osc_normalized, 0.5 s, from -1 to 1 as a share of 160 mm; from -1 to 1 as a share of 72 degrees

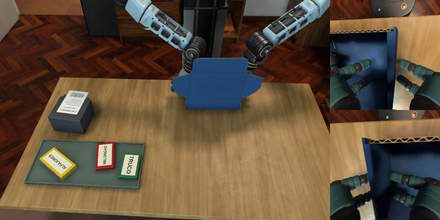R 449 -102 12, -1 -10 -100, 3 99 -10, 16, tips 19 -18 108, 19 15 107, -19 15 106, -19 -17 107. L 452 78 35, 0 -25 -97, 3 97 -25, 50, tips 19 33 117, 19 -33 116, -19 -33 117, -19 33 116. Base. Camera 1279 -147 802, -69 -4 -73, -3 100 -2

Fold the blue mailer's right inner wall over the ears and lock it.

[0.000, 0.000, 0.000, 0.000, 0.000, 0.000, 0.71, 0.000, 0.000, 0.000, 0.000, 0.000, 0.000, 0.000, 0.000, 0.000, 0.000, 0.000, 0.000, -0.005, 0.044, -0.066, 0.022, 0.002, 0.013, 0.33, 0.000, -0.028, -0.029, 0.000, 0.028, -0.031, 0.000, 0.029, -0.031, 0.000, -0.028, -0.031, 0.000, 0.000, 0.000]
